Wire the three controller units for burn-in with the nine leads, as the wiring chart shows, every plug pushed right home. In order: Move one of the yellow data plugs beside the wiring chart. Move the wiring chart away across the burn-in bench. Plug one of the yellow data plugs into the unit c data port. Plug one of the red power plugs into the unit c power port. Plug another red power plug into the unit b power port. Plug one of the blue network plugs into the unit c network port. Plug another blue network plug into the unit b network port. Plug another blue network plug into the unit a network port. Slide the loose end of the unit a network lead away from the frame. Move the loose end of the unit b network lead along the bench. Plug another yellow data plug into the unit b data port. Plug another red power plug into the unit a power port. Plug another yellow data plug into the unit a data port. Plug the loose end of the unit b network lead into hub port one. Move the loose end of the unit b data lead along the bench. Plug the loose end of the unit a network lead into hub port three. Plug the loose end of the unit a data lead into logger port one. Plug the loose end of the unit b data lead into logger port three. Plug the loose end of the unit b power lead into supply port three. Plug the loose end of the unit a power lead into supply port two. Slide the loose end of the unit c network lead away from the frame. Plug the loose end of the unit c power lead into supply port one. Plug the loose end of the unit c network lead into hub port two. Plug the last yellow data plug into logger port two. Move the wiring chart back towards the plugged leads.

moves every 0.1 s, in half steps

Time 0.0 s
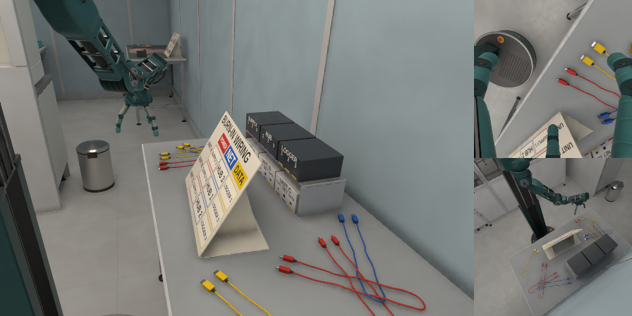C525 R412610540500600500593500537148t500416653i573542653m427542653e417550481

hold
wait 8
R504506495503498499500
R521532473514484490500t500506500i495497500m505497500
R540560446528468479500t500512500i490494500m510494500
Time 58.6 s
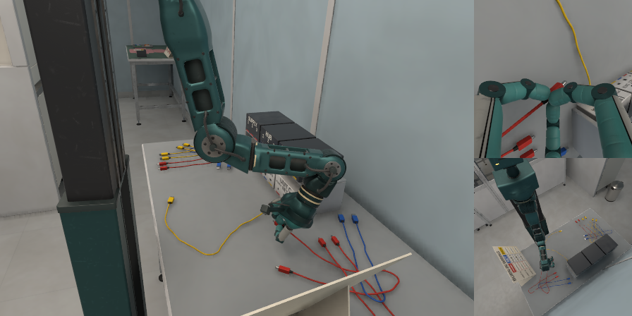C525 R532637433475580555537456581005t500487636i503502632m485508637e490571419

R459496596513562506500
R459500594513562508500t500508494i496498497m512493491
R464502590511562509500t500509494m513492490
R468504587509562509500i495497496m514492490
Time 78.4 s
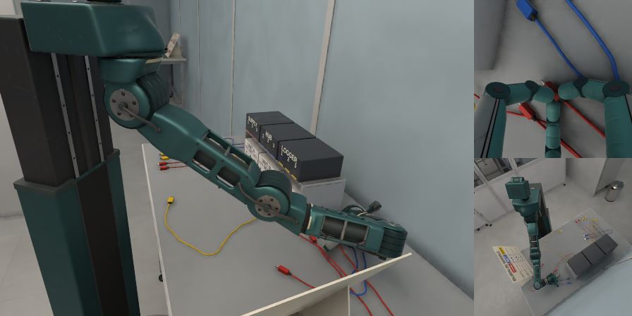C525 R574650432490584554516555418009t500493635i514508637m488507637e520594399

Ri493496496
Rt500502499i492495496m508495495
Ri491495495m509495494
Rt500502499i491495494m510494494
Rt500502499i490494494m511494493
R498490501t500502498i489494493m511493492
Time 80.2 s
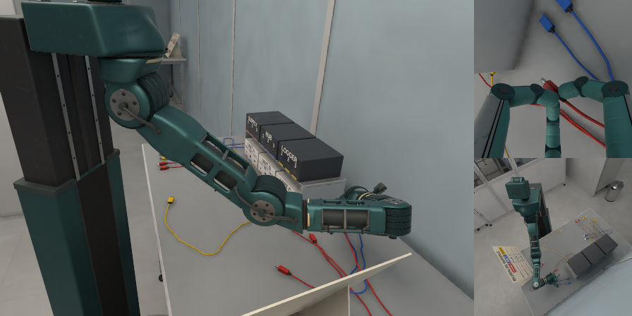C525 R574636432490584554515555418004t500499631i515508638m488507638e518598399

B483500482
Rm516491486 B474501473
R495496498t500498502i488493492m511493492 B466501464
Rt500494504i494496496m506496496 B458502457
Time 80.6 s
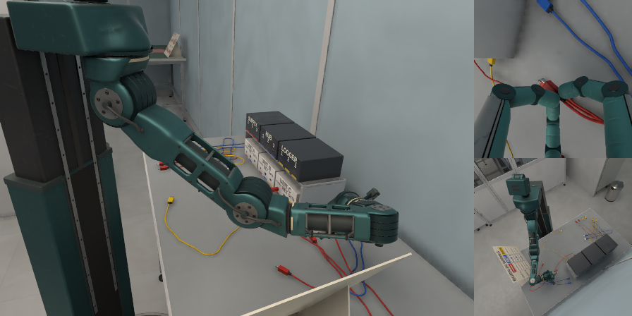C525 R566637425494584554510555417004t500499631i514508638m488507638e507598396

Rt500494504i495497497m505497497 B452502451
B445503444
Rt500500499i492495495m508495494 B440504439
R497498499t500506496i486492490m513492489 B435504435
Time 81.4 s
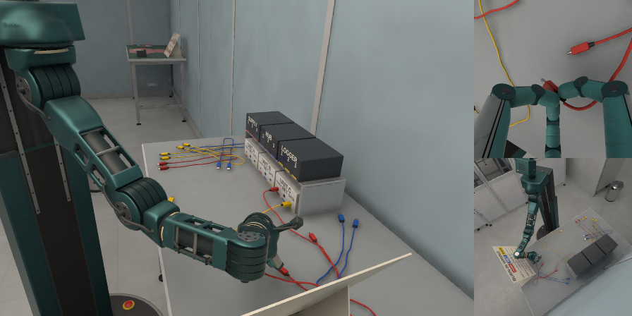C525 R513636399513584553480555419003t500500631i514508638m488507638e448598393

Rt500494504i494496496m506496496 B426506427
Rt500494505i495497497m505497497 B427505429
B430505433
Rt500501500i492495494m508495494 B433505435
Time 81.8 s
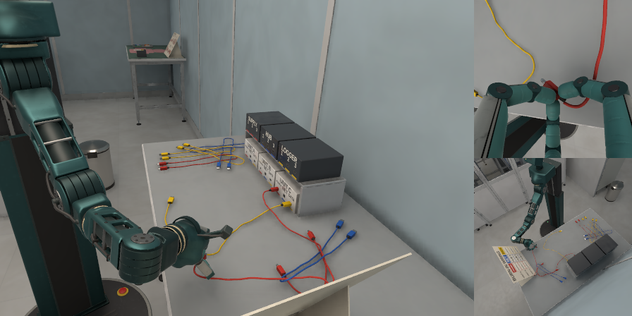C525 R479636394524584549463555425007t500494635i514508638m488507638e414598401

Rt500506496i486492490m513492489 B437504438
Rt500508493i483490486m517490485 B442504446
B448503450
R503502499t500503497i484491487m516491486 B454503456
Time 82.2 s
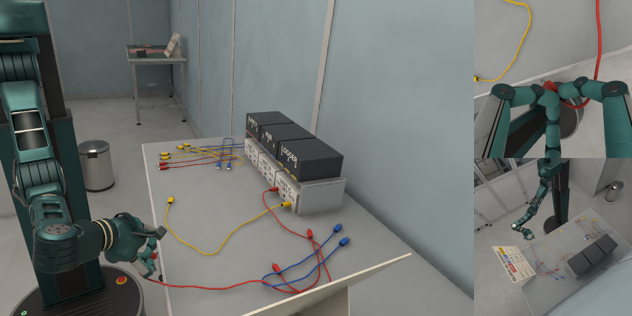C525 R450636394532584544451555432003t500500631i514508638m488507638e388598413

Rt500498502i489493492m512493491 B461502464
R503502499t500494505i494496496m506496496 B469502472
Rt500493505i495497497m505497497 B478501480
R503502499m505497496 B486501487
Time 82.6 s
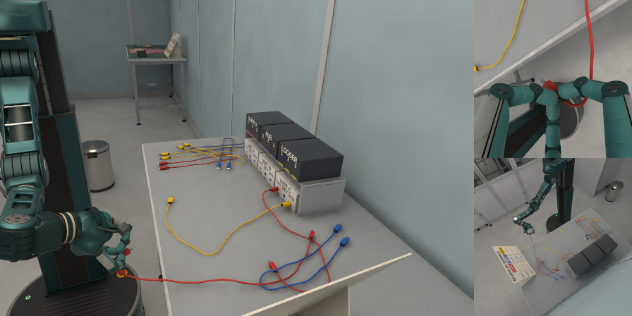C525 R436636398536584541445555437006t500496634i514508638m488507638e375598421

R504502499t500500499i492495494m508495494
Rt500506496i486492490m514492489 B499501503
Rt500508493i483490486m517490485 B501501514
Rt500506495 B500501526
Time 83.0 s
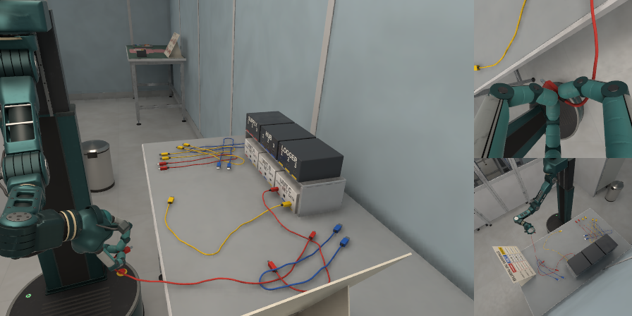C525 R437636400536584542446555436004t500498632i514508638m488507638e376598423

Rt500503497 B500501537
R501498503t500499501i487493490m513493490 B500501548
Rt500495505i493496495m507496495 B500501558
R502500501t500493505i495497496m505497496 B500501566
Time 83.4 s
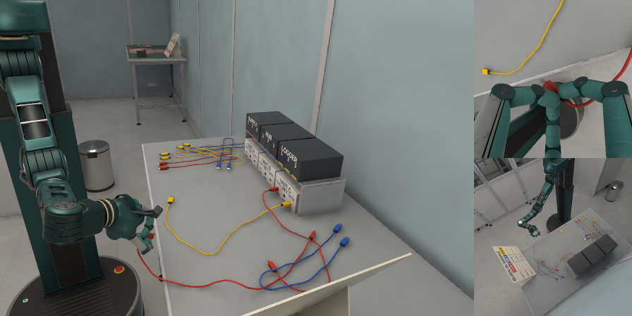C525 R450636415530584546455555430004t500499631i514508638m488507638e386598429

B500501572
R501500503t500498501i493496495m507496495 B500501577
R501500503t500505497i487493491m512493490 B500501580
Rt500508494i483490487m517490486 B499501582
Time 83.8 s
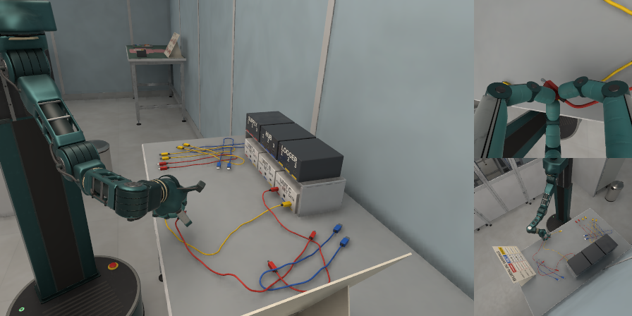C525 R466636442519584551471555421007t500495634i514508638m488507638e401598442

B499501582
B499501580
Rt500499500i487493491m512493490 B499501576
Rt500495503i493496495m507496495 B499501571
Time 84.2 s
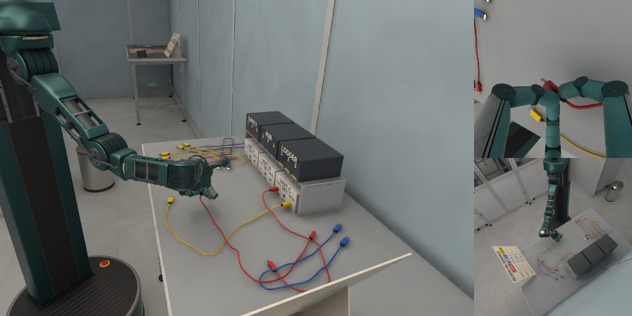C525 R477636473507584554490555417004t500500631i514508638m488507638e413598459

Rt500494505i495497497m505497497 B499501565
Rt500495504 B499501556
Rt500499501i493496495m507496495 B499501546
R499500498t500505496i487493491m512493490 B500501535
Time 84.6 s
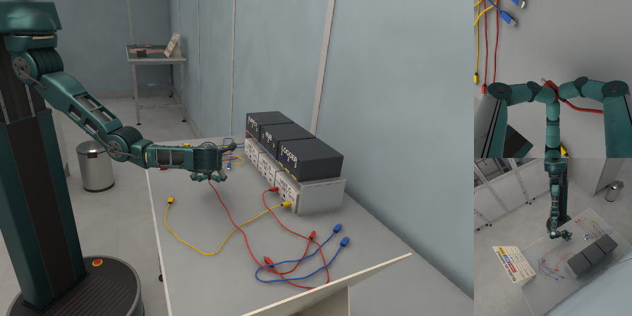C525 R480636498498584554504555416007t500494635i514508638m488507638e419598472

R500500496t500508493i483490487m517490486 B500501524
B499501512
Rt500504497
Rt500499502i488493492m512493491
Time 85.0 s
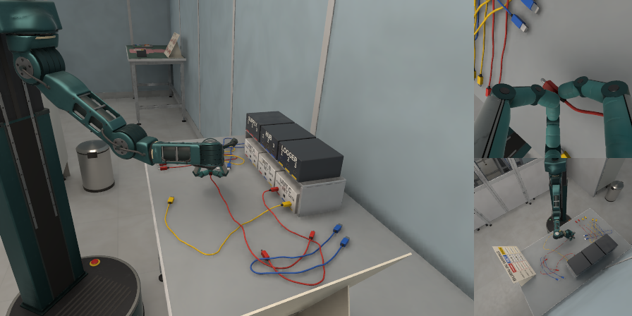C525 R480636504495584554508555417003t500500630i514508638m488507638e420598476

Rt500494504i493496495m507496495
R500500500t500493505i495497497m505497497
hold
Rt500499500i492496494m508496494
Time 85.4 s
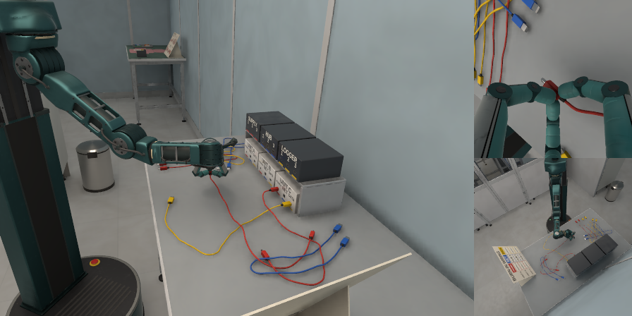C525 R480636504495584554508555417007t500494635i514508638m488507638e420598476

Rt500505496i487492490m513493489
Rt500509493i483490486m517490485
Rt500507495m517490486
Ri483490487
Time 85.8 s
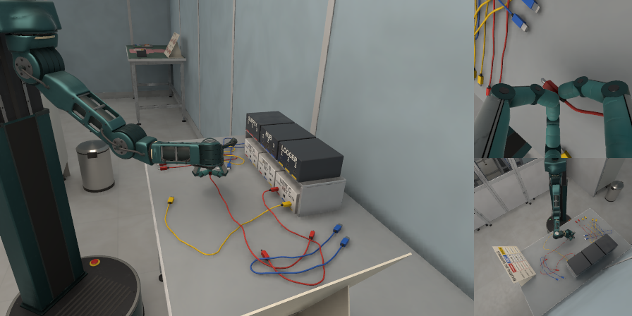C525 R480636504495584554508555417004t500500631i514508638m488507638e420598476

R507498506500504500500t500498502i488493492m512493491 B500500500
R530488526497524504500t500494504i493496495m507496495
R549480543494544505500t500493505i495497497m505497497
R547478544492554506500
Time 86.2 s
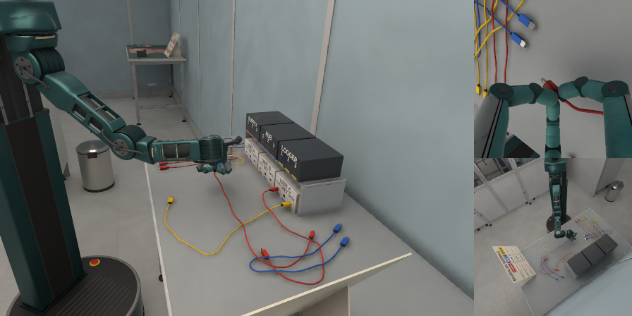C525 R485634508502585553493553415006t500496634i514508638m488507638e419600479

R538480533493556503500t500500501i492495495m508496494
R528486522494556501500t500505496i487492490m513493489
R523492516496556497500t500509493i483490486m517490485
R522500514498556496500m517490486
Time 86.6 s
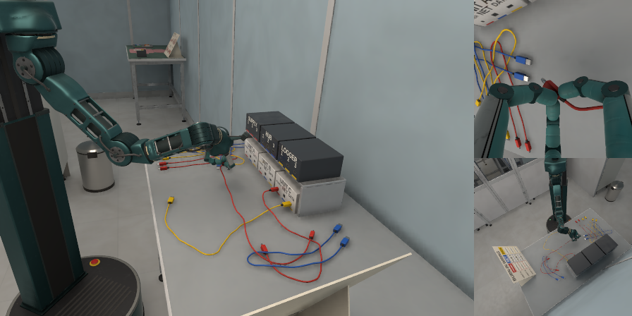C525 R492631513520587544459548423005t500498632i514508638m488507638e412610485

R526506519498556496500t500504497
R532514525500556496500t500498501i488493491m512493491
R539522531500556496500t500494504i493496495m507496495
R546530538501556493500t500493505i495497497m505497497
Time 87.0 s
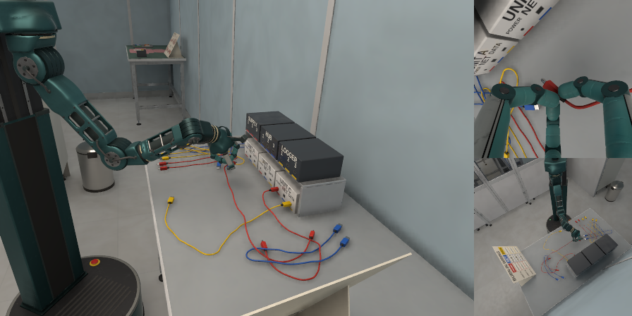C525 R499634518537587533433549445004t500499631i514508638m488507638e405616492

R556536545501556493500
R564544552502552495500t500499501i492495495m508496495
R568546552502542495500t500505496i487492490m513493490
R559538541500524496500t500508493i483490486m517490485
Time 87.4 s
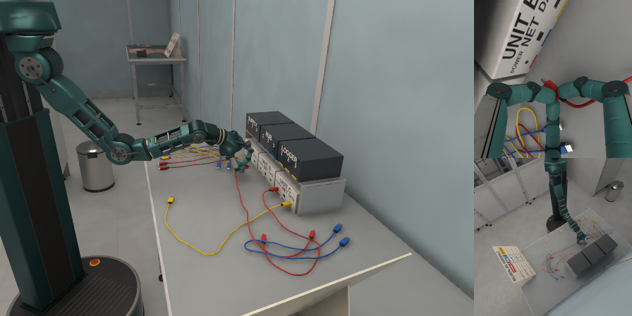C525 R512642527550585519420553472007t500495634i514508638m488507638e406615503

R544526524m517490486
R523512507499502498500t500504498
Rt500499502i488493492m512493491
Rt500494505i493496496m507496495
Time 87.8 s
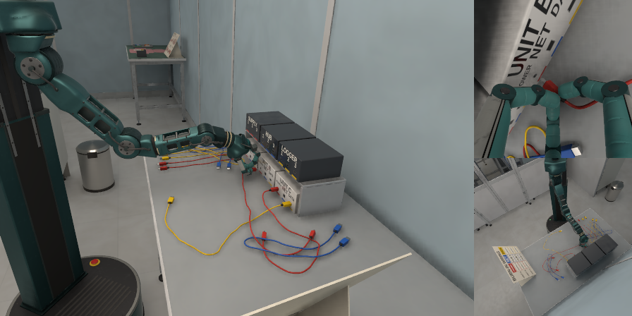C525 R518645530551584516419554476003t500500631i514508638m488507638e410612505

Rt500493505i495497497m505497497
hold
Rt500500499i492495494m508495494
Rt500506496i486492490m513492489
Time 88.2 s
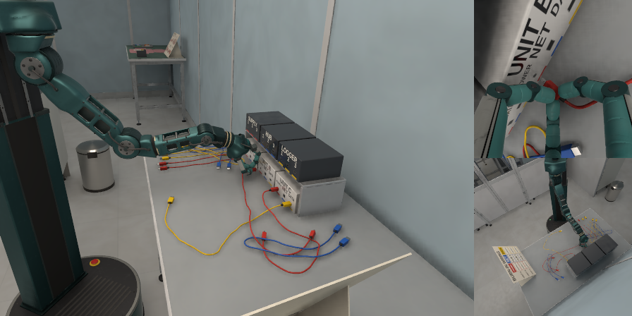C525 R518645530552584516420554475007t500494635i514508638m488507638e410612505

R500500500t500508493i483490486m517490485
R506498504499498498500t500506495
R514496507499496498500t500502498i485491488m515491487
R514498507501496497500t500497502i490494492m511494492
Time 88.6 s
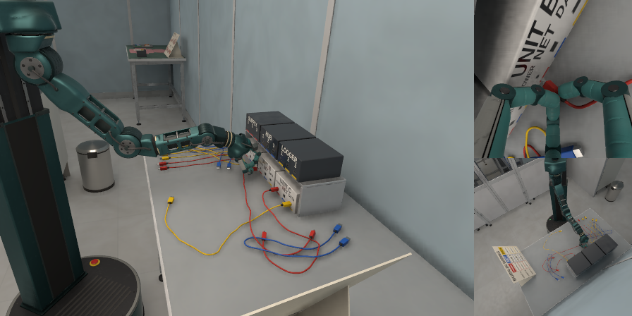C525 R520645531552584517420555474003t500500630i514508638m488507638e411611505

R511500504t500493505i495497496m505497496
R508500503i495497497
R508498503
Rt500501500i491495494m509495493
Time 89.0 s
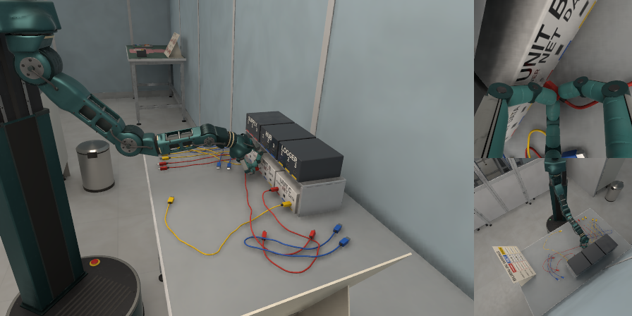C525 R521645531553583517421555474006t500496634i514508638m488507638e412610505

Rt500504497i485492489m514492489
Rt500506495i483490486m517490486
Rt500505496i483490487
Rt500502499i485491489m515491489
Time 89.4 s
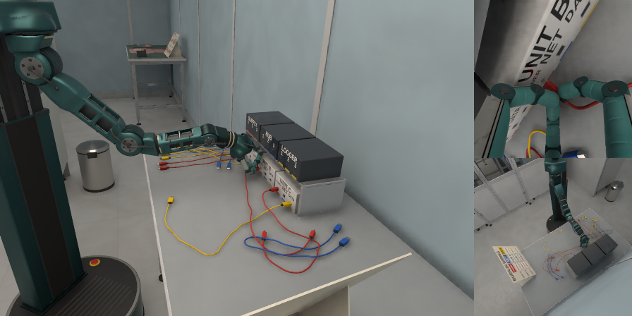C525 R521645531553583518421555474004t500500631i514508638m488507638e412609505

Rt500497502i490494493m510494493
Rt500493505i495497497m505497497
Rt500494504
Rt500497502i492496495m508495494
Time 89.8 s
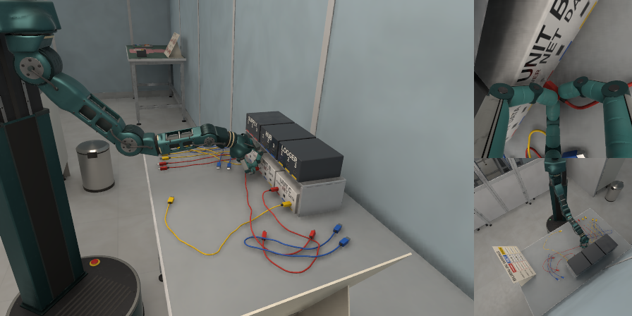C525 R521645531553583518421556474006t500497633i514508638m488507638e412609505

Rt500503498i485491489m515491488
R506500504t500512490i475486476m525486475
R508500503t500516484i469482465m530482464
R508498503501500497500t500512488i470483468m529483467
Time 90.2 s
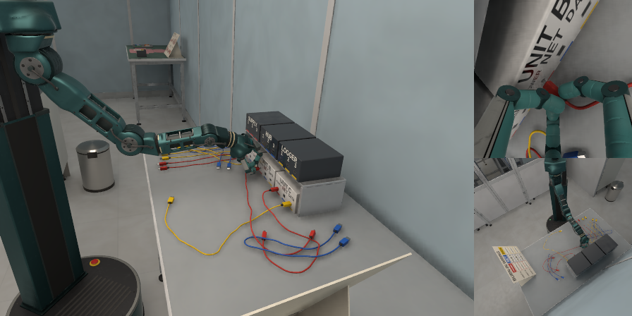C525 R522645532552583518421555474010t500509622i515508637m488507638e413609505

R512496503502500495500t500501500i473485474m526485473
R518496505503500492500t500499505i469482466m530483465
R520494506504500489500
R523494507504500485500t500502499
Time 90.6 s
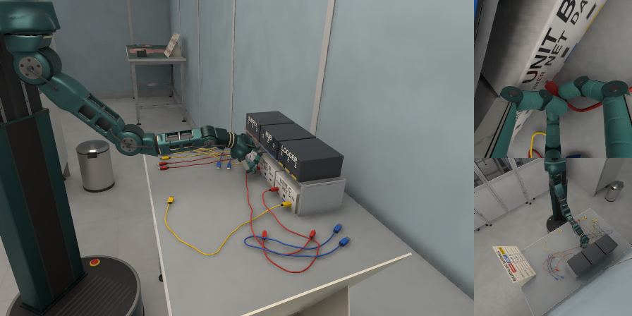C525 R523645532557580520424560475010t500510625i515509637m488507637e412609505

R526496508503500488500
R525498506502502490500
R520494506503502492500m530483466
Rt500499501
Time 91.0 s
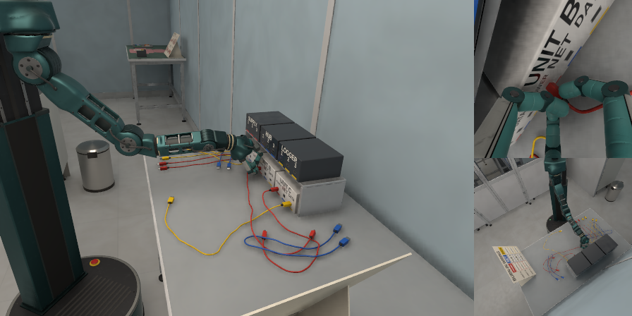C525 R524645532561577520427564476011t500511622i515509637m489507637e412609505

hold
Rm530483467
R518492505t500499501i470483468m529483469
R515494504t500496503i473484474m526485475
R512494503t500494505i476486479m522487480
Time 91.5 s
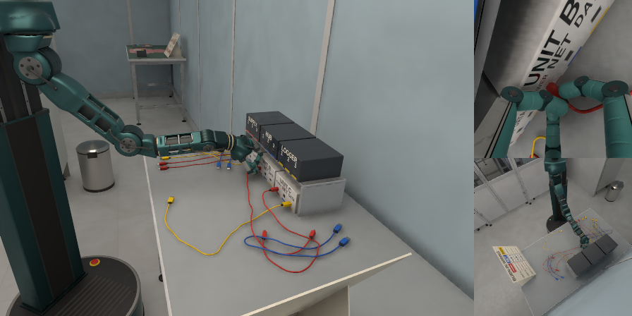C525 R524645532561577520427564476010t500509624i515509638m489507637e412610505

R508496503t500492507i481489485m518490486
R505496502t500490507i485491489m514492490
R503498501t500488508i490494493m509495494
R497498499t500489508i491495494m508496495
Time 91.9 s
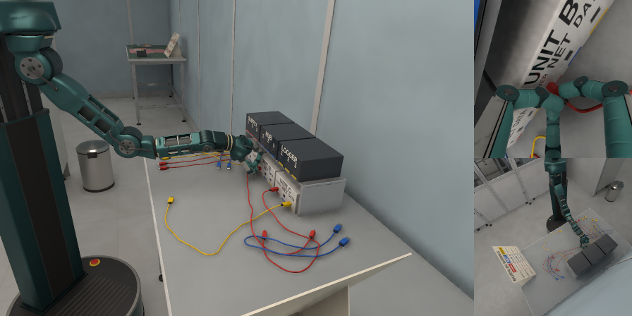C525 R524645532562575521428566476006t500504628i515508638m489507638e410611505

R492500497t500490508i492496495m507496496
R489502496t500492506i493496495m506496495
R484500494t500491505i496497496m504498496
R481500493t500488503i500500497m499501497
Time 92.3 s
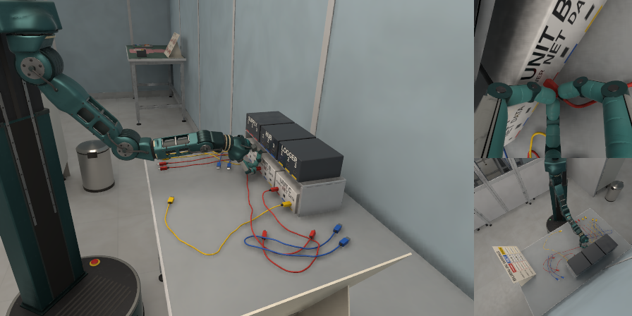C525 R521645531562576521428565476005t500493635i512507637m490506637e408613504

R479498492t500487502i502501498m495503498
R481494493t500490501i505503501
R482492495
R484488494
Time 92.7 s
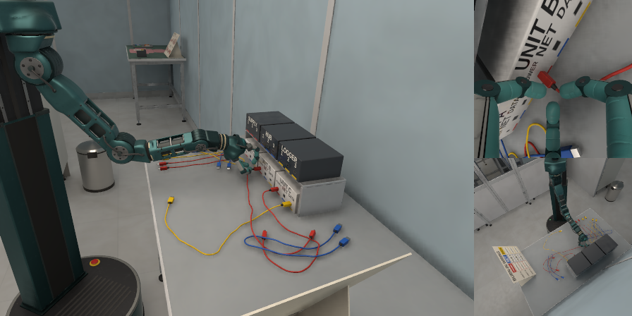C525 R518643530562576520428565476021t500481636i516509636m484509636e405616504

R489490496t500499500
hold
hold
hold
R500500500
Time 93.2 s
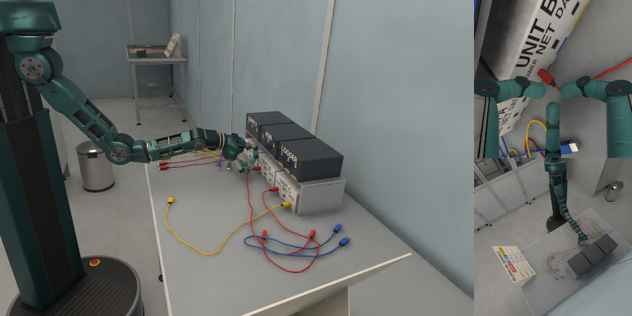C525 R517642530562576520428565476021t500481636i517510636m484509636e403617503

R492496497500498500500t500498500i502501500m498501500
R460474485500492504500
R424454469499486512500
R398460457499474516500
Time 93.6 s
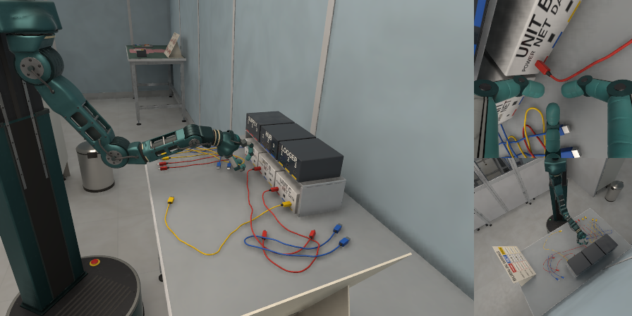C525 R509638527558578523427562472025t500479637i518510636m482510636e399620501

R389478450498460519500
R386492445497452517500
R387496442496450511500
R388500440498450505500
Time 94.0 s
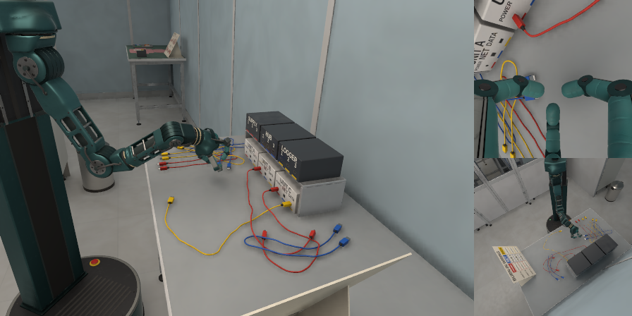C525 R485635516541584536433554449026t500479637i518511636m482511636e390625492

R390500434502450499500
R394498428506452493500
R404498430508456488500
R437500454505472491500
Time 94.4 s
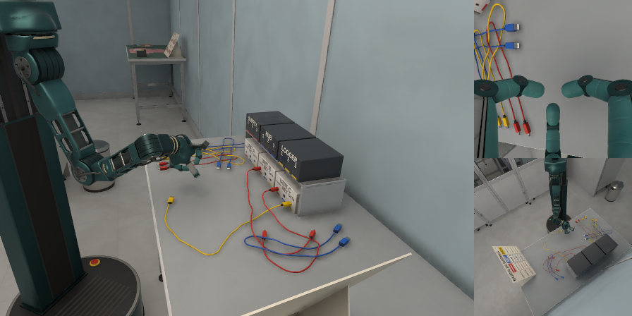C525 R463634503532581550456559432026t500479637i518511636m482511636e382627484

hold
R497502499501496502500
hold
hold
